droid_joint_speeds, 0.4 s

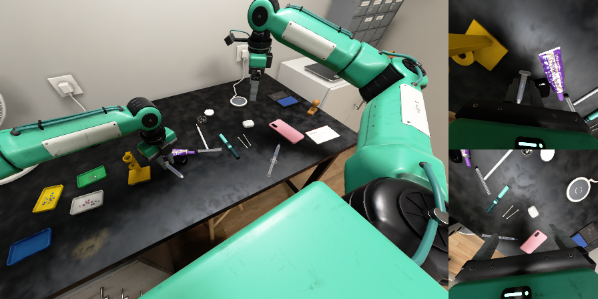R joints 97 66 -77 101 97 -108 164, 548 -415 209, 0 1 -100, 80 -61 0, 110. L joints 92 12 -97 94 94 -82 102, 534 -53 31, -5 -3 -100, 37 -93 1, 22. Torso joints 466. Base. Camera 123 -42 505, 57 -34 -75, -51 -86 0

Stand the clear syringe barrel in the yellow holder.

[0.00, 0.00, 0.00, 0.00, 0.00, 0.00, 0.00, 0.00, -0.05, -0.01, -0.03, 0.00, -0.05, 0.03, -0.01, 0.80, 0.000, 0.000, 0.000, 0.000]
